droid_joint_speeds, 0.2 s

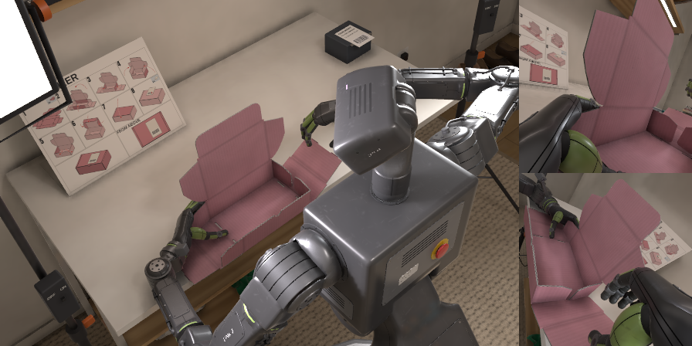R joints 56 76 -61 125 85 -43 -3, 417 -202 942, 12 16 -98, 64 74 20, 47, tips 16 20 124, 21 80 125, 4 83 125, -12 82 122, -27 84 109. L joints 15 29 -19 79 122 -53 -37, 485 114 831, -9 -93 -37, -87 25 -42, 79, tips 19 0 125, 21 -94 125, 4 -94 126, -12 -95 122, -27 -95 107. Torso joints 391. Base. Camera -431 566 2017, 58 -38 -72, -62 -78 -9

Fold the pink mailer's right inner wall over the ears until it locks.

[-0.42, 0.23, 0.12, -0.59, 1.84, 0.42, -2.54, 0.45, -0.005, -0.079, 0.014, 0.000, 0.033, 0.004, 0.000, 0.000, 0.000, 0.000, 0.000, 0.000, 0.000, 0.000, 0.000, 0.00, 0.00, 0.00, 0.00, 0.00, 0.00, 0.00, 0.19, -0.007, -0.001, -0.004, 0.000, 0.000, 0.000, 0.000, 0.000, 0.000, 0.000, 0.000, 0.000, 0.000, 0.000, 0.000, 0.000, 0.000, 0.000, 0.00]
